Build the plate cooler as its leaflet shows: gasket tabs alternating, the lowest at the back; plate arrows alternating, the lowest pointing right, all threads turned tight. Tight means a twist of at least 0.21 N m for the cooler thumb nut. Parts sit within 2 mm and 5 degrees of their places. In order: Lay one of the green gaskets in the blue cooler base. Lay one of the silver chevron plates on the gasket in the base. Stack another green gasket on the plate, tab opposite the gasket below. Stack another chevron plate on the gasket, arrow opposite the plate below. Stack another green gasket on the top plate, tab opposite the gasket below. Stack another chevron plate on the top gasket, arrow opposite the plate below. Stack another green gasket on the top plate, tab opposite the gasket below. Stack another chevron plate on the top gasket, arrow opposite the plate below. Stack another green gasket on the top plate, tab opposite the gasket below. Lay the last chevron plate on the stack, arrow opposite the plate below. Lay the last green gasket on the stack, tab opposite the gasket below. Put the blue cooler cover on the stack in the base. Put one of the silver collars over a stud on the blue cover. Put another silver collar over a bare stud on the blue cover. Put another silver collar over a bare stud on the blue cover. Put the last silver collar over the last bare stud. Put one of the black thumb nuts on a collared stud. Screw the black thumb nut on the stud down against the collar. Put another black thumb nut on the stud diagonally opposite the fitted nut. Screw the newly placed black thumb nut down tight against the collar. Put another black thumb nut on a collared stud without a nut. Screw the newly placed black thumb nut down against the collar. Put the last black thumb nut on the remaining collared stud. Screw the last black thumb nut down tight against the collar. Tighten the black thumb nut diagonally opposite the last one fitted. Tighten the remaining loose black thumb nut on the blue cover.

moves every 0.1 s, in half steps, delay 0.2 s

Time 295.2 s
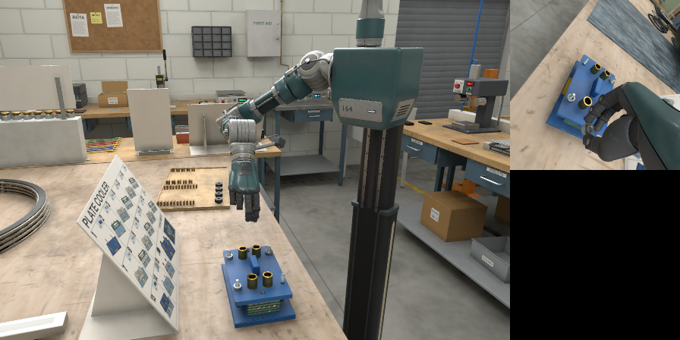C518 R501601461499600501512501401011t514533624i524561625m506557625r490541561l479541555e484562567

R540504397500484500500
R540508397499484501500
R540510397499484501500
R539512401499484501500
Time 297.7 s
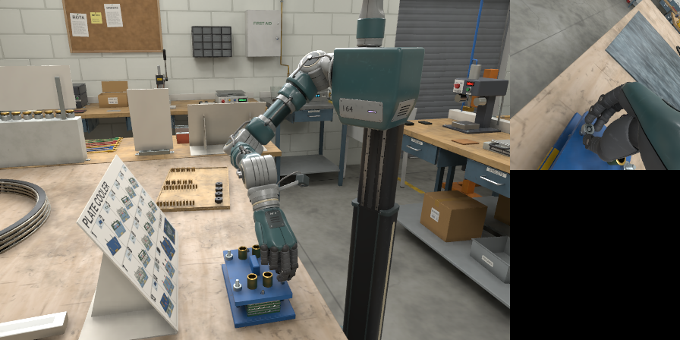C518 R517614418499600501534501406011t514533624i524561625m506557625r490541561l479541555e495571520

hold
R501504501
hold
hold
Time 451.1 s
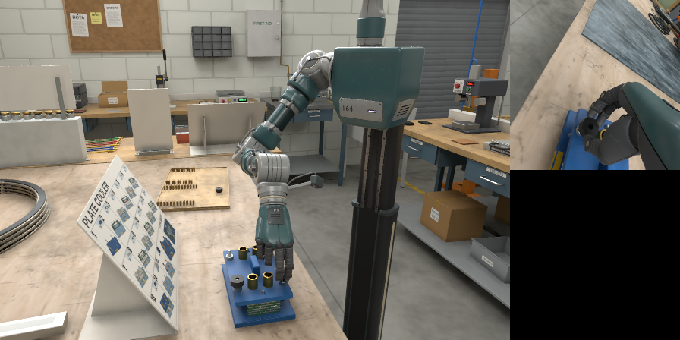C518 R517612419499600500495500400020t515532623i524568625m506564624r490540561l479540555e501578523

R501500499499512501500t500499500i500502500m500502500
R501500499500458503500t500499499i500503499m500502499l500500501
R499498499501420501500i500502500
R500498497501402501500i499500500
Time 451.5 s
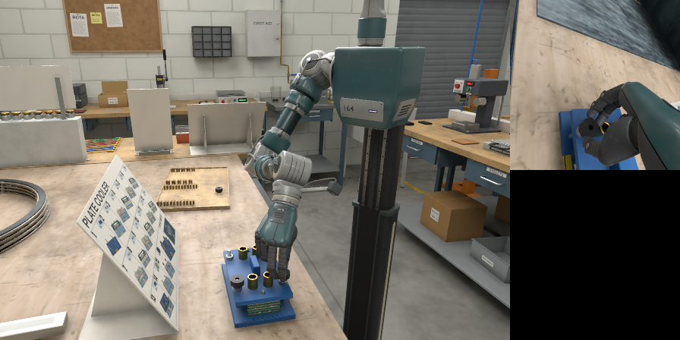C518 R517612419498600499466499406024t514529624i524570625m506566625r490540562l478540556e509584521

R502498496499394501500i500499500
R503498497499394501500
R503496497500394500500t501497501i500498500m500501501r500500501l501500501
R506496497500394500500i500501500m500500501r500500504l500499503
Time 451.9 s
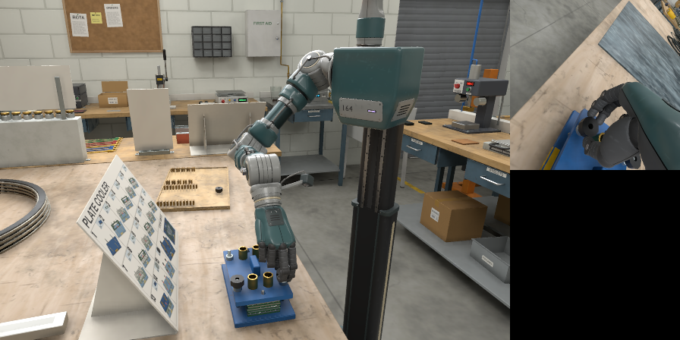C518 R516613419498600500534501406025t514529623i524571625m506568624r490540562l479540556e498575522

R507498499500404500500t501500501m500497501
R506498500500426500500t500502501i500501500m500501500
R503498500500478500500m500502500
R501498501500532500500t499501500i500500501m500499500
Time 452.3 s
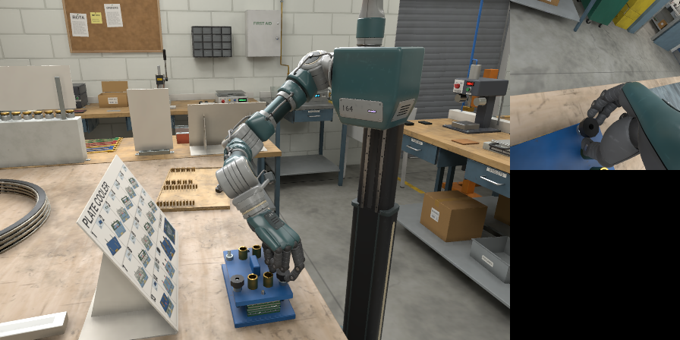C518 R516612419498600500587502450027t515527624i524571625m506567625r490540566l478539559e494565510

R500500503500574500500t500508498i499495500m500493499r500500498l501501499
R503500503499596499500t501517494i499490498m500488497r500500497l501501497e501542565
R506500503499606499500t503523492i498487497m499486495e526562560
R506500503499610499500i499489497r500500497l501500498
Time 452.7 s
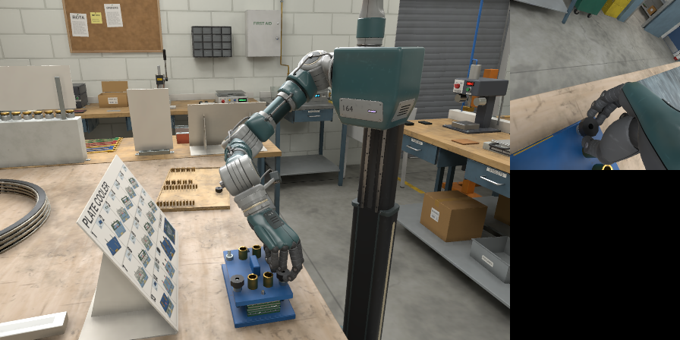C518 R516612419498600500563502423022t515531624i524569625m507566625r490540564l479540558e494569516

R506500503499610499500t502522492i499489497m499486495r500500497l500500498e556560524
R504500502499608499500t502519494i499490498m500489496
R506500500499598499500t501508498i499496499m500496499r500500501l500501500
R504500499500580500500t500499500i499501500m500501500l500500501
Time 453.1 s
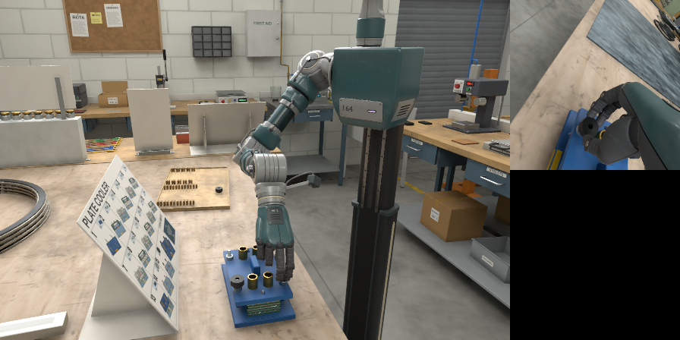C518 R517612419499600500501500400020t515532623i524568625m506565625r490540561l479540555e501578522

R503500500501530501500i500502500m500502500
R501500499500474503500t500499500i500502500m500502500
R499500499500428503500i500502500
R499498499501406501500i500501500m500501500
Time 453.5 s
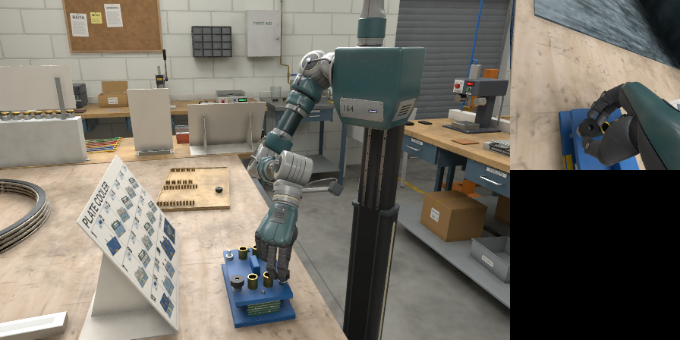C518 R517612419499600500463499407024t514529624i523570625m506567625r490540563l478540556e512585520

R500496497501396501500i500499500
R503496497499392501500i500498500
R503498497500390500500i500497500
R503498497500392500500i500499500m500499500r500500503l500499504
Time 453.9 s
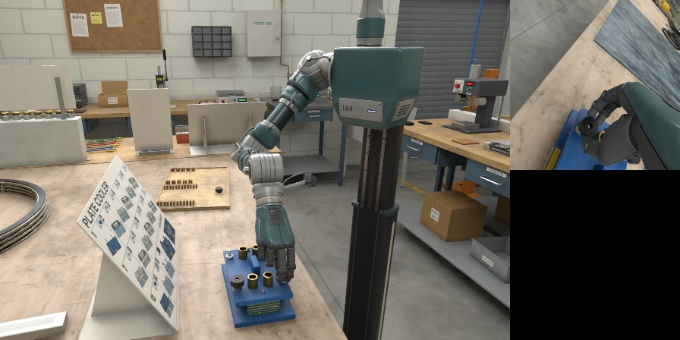C518 R516612419497600501528502404026t515529624i523571625m506568625r490540563l478540556e500577522

R506498497499402499500
R506498500499418499500t501510498i500494499m500495498r500500501l501500501
R504498502500448500500t502519494i499489497m500491496r500500497l501500497
R504498502500476500500t501523492i499488497m500488495
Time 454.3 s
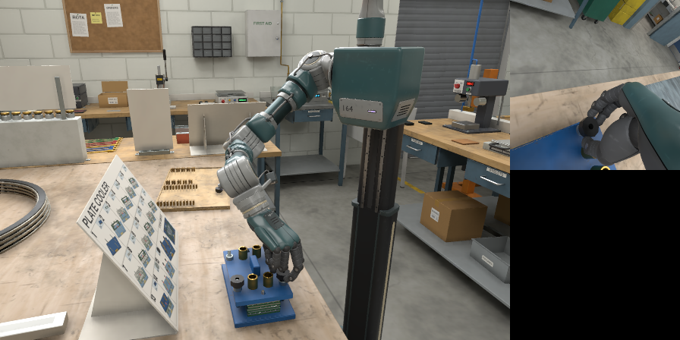C518 R516613419498600500585501447025t515529624i523571626m506567625r490540565l478539559e495567511

Rt499521492m500489496r500500497l501500497
Rt499522492m500489496r500500497l501501498
R504498502500502500500l501501498
R504498502500520500500r500500497l500500498
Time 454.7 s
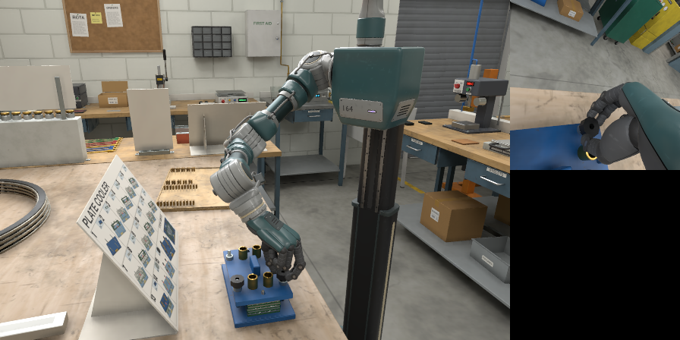C518 R516613419498600499592501462021t517531624i524569625m506567625r490540562l479539556e496564506

R504496502500546500500l500500498
R504496502500572500500
R504496502500592500500m500488495r499501498l500501498
R503496500499604499500
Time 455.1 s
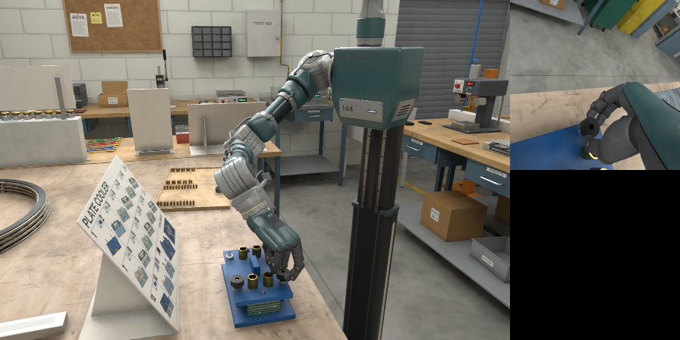C518 R516613419498600500582501443021t514531624i524568625m506567625r491540559l479540553e496566510

R503498500499608499500e523546545
R503498500499608499500r500502499l500501499
R503498500499608499500t502520493r500501499
R503498500499598499500t501510497i499495499m500494498
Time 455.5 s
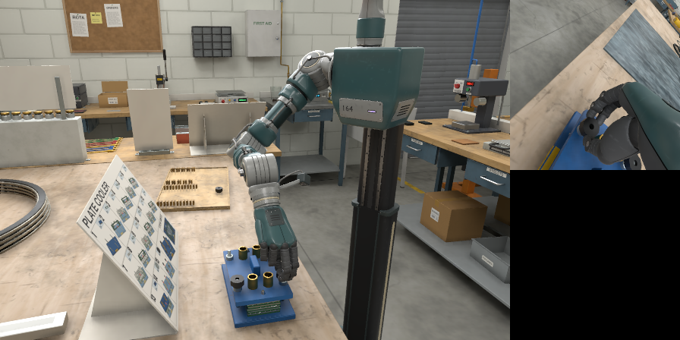C518 R517613419498600500522501403021t514531624i525568625m506567625r490541557l479541552e497574521

R503498500500584500500t500501500i500501500m500501500r500499501l500499501
R500498500501540501500t500499500r500499501
R500498500501484501500t500499500i500502500m500502500
R499500499501434501500t501499500i500503500m500502500
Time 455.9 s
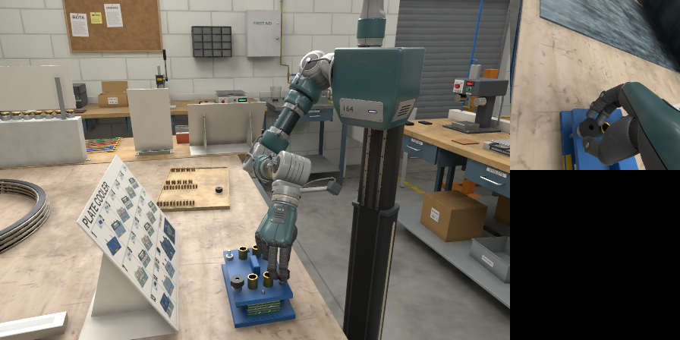C518 R517612419499600499460499409024t514529624i525569625m506568625r490541557l478541551e508583521

R499500499501408501500i500502500
R499498499500396503500t500500499i500499500m500500499
R501498499499394501500t500498500m500499500r500500502l501500502
R504500499500392500500t500497500i499498500r500499504l501498503
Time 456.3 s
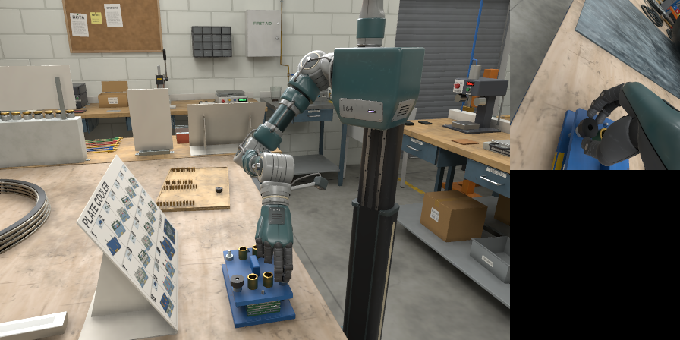C518 R517612419498600500506500400028t514528624i525571625m506570625r490541557l478540552e502579522

R504500499500392500500i499499500m500500501
R504498499500398500500t501503500i499500500m500496500r500500507l500499506
R504498499500412500500m500495500
R506498500501448499500m500495500
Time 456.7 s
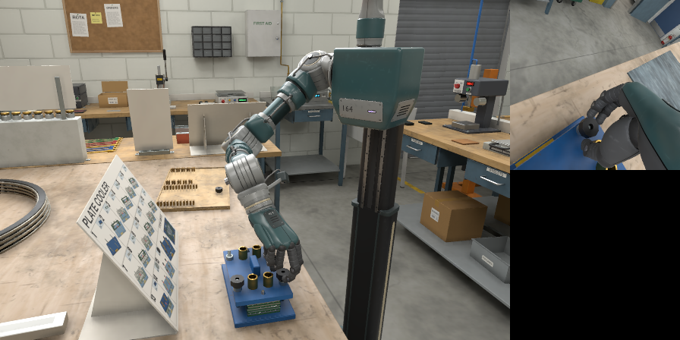C518 R516612419497600499578502438028t514526624i524570625m506568625r490540562l479538556e494566512

R504498502501506499500t499500500i500498500m500499500
R501500504501556499500t499509498i499494499m500497498r500500499l501501499
R500500506500588500500t501519494i499490498m500493496r500500497l501500497
R503500503499602499500t503523492i499488497m500489495l501500497e513550564
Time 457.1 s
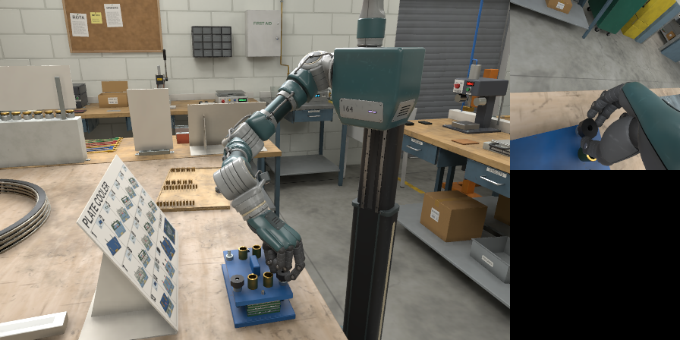C518 R516612418498600500585502447024t515528624i524570625m506565626r490540566l478539560e495564508

R503500503499610499500t503520493r500500497l501500497e536564554
R504498502499612499500t503520493i498487496m499487495r500500497l501500497
R504500502500610500500m499487495
R504500502499604499500t502513496i499492498m500492497r500500499l500500499
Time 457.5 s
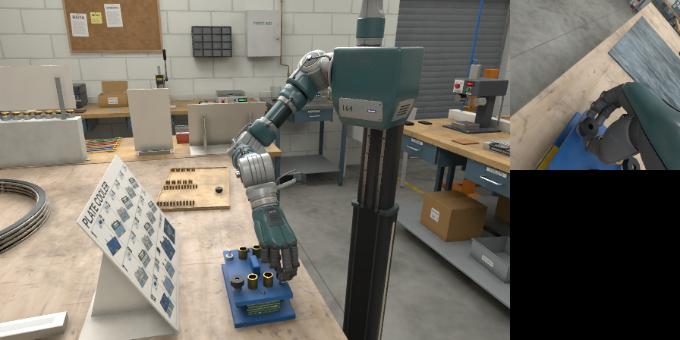C518 R517612419498600500529501404020t514532623i524568625m506565625r490540562l479539556e497574521

R504500502500590500500t500502499i500499500m501500500r500500501l500500501
R503500500499556501500t500499500i501501500m501502500r500500502
R501500499500500503500t500499500i500502500m500502500
R500498500501450501500t501499500i500503500m500502500l500500501
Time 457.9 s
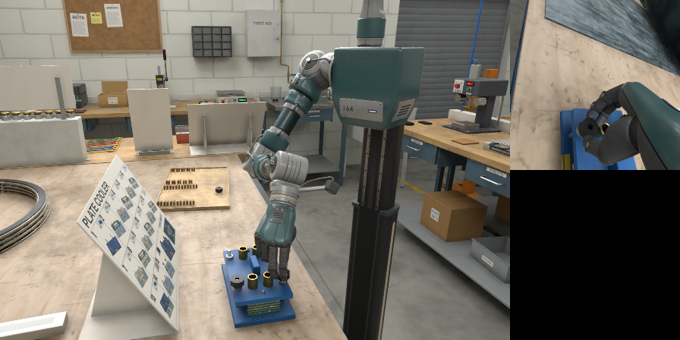C518 R517612419499600500463500407022t514530623i524568625m506566625r490540561l479539555e508583521

R499498499501416501500m500502500
R500498497499398501500
R502498496499390501500
R503498497500390500500e462448465
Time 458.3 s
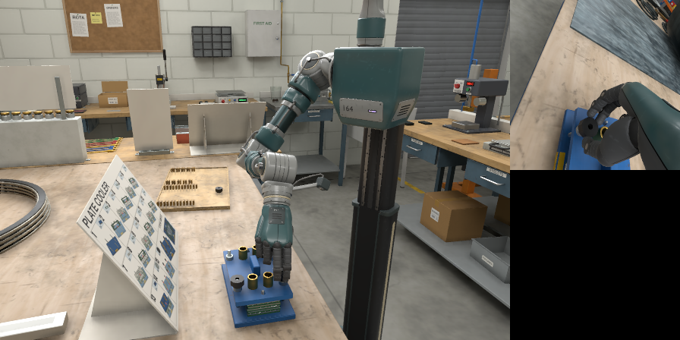C518 R516612419498600501500501400026t515528624i524571625m506568625r490540563l479539556e504580522

R503498497500392500500t500497500i500498500m500501500r500500501l500500501
R506496497500396500500t500501501i499496500m500497501r500500503l500500503
R504496499500410500500t501499500i499499500m500500501
R504498502500438500500t501507499i499497499m500497499r500501501l500500501
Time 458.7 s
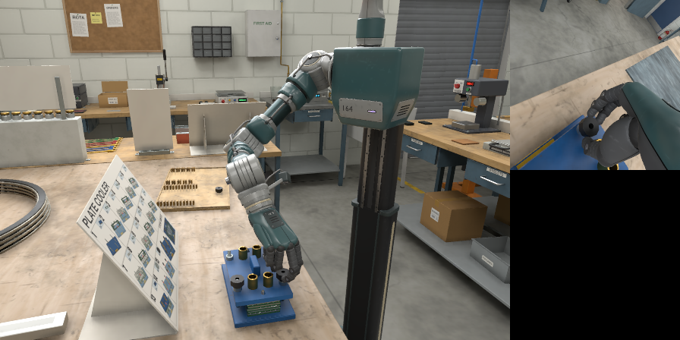C518 R516613419497600500570502429027t514528624i524571625m507569625r490540563l479539557e495570516

R503498503499494499500t502515495i499493498m499494496r500500498l500501498
R501498501500548500500t501522493i499490498m499490496r500500497l501500497
R503498503500584500500t501514496i499494499m500494498l501501497
R503498503499600499500i499493498m500493498r500500497l501501498e505542564
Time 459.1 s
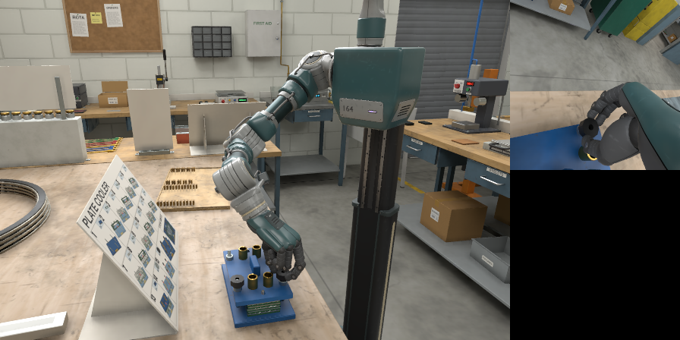C518 R516612419498600500586501450022t515531623i523569625m506566624r491540564l479539558e496565508

R504498502499608499500t502513496i499492498l500500498e524552555
R504500502499610499500t502517495i499490498m500491497r500500497l500500498
R503500500499610499500t502519493i499489497m500490496r499500497l500500498
R503500500499604499500t501515495i499492498m500493497r500500498
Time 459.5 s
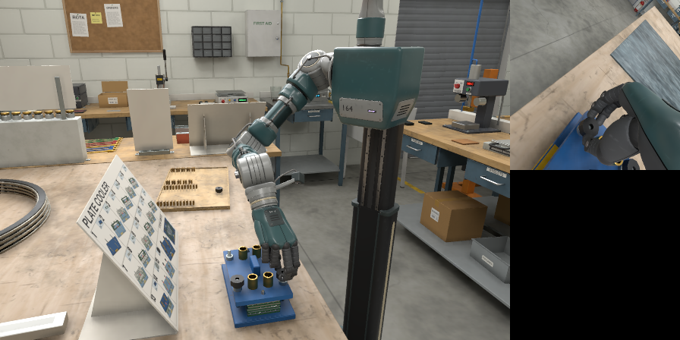C518 R517612419498600500532501405021t515532623i523569625m506566625r491540561l479540555e497573520

R503500500500592500500t500504499i500498500m500498500r500500501l500500501
R503500500501566501500t500499500i500501500m500501500
R500500500501512501500t500499500i500502500m500502500
R499500499501458501500t501499500i499502500r500500501
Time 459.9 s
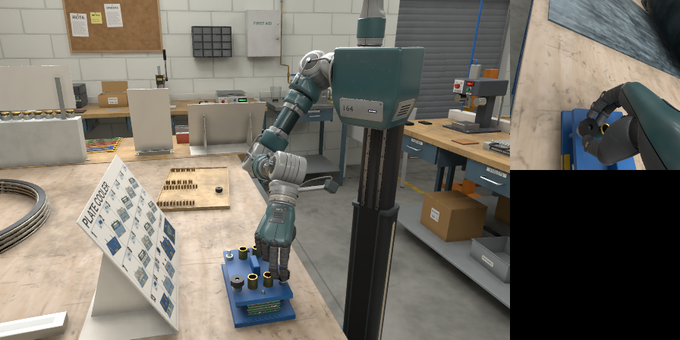C518 R517612419499600499465499407022t515530624i524569625m507566625r491540560l479540554e508583522

R499500499500420503500m500501500
R500498497500400503500i499500500
R501498499500392503500i500498500
R503498497500390500500t499501499
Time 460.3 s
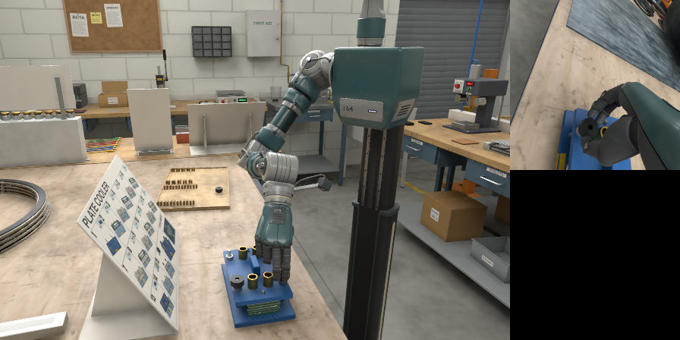C518 R517612419498600500496500400026t516528624i523571625m507568625r491540561l479540555e504581522

R503498497500390500500i501496499
R503496497500392500500t499500501i501500500m500499501r499500505l500499505
R504498499500406500500t499501501m500496501
R506498500500428500500t500501501
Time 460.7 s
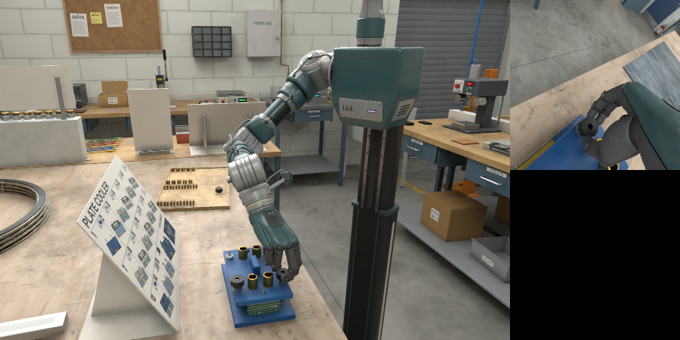C518 R516613419498600500567502426025t515529623i523570625m507568625r491540561l479540555e495570517

R506498503500482500500t500503499i500497499m500499499
R503500503501536499500t499513496i499493498m500495497r500501498l501500498
R501500504499578499500t500522492i498489497m499491495r500500497
R503498503499598499500t502523492i498489497m499488495l501501497e502544567
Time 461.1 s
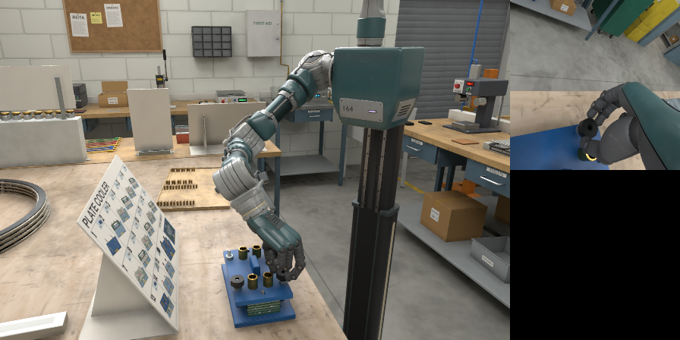C518 R516612418498600500587502451024t516529624i524569625m506567626r490540566l478539559e495564507

R503498503499606499500i498488497r500500497l501501497e521552557
R503498500499608499500m500488496r500500497
R503498500499608499500l500500498
R503498500500606500500t503517495i499490498m500491497r500500498l500500498
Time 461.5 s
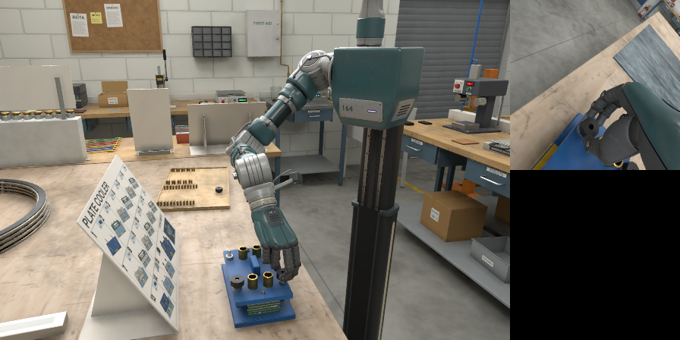C518 R517613419498600500537501407021t514532623i524569625m505566625r490540562l479540556e496572520

R501500501500594500500t501507498i499496499m500497499r500501500l501500500
R501500501500576500500t499500500i500501500m500501500r500500501l500500501
R501500501500546500500t500499500i499502500m500502500
R500500500t500499500i500502500m500502500r500500501l500500501
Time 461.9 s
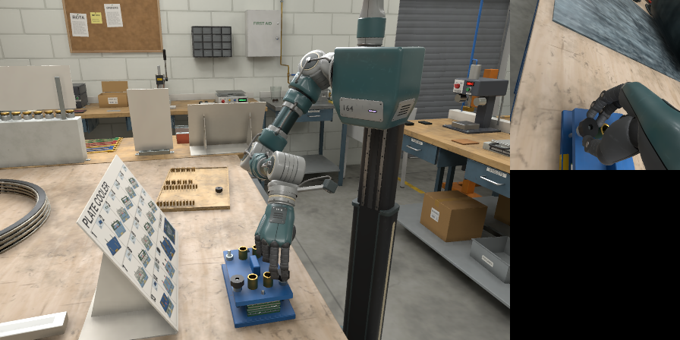C518 R517612419499600500468499405022t515530624i524569625m505565625r490540560l479540554e507582522

R500500500501504501500
Ri500500499
Ri500498500m499502500
R499500501501496501500t501501499i500497500
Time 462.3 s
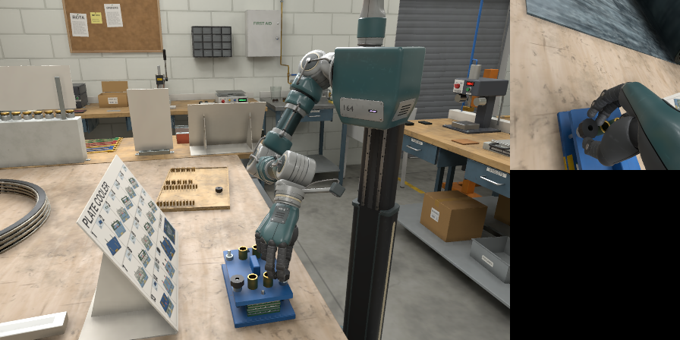C518 R517612419499600500455499411026t513528624i524571625m506567625r490540562l479540556e511584520

R499500501501476501500
R499500501501448501500t501501499
R499500501500422500500i500498500
R500500500500402500500t500502500
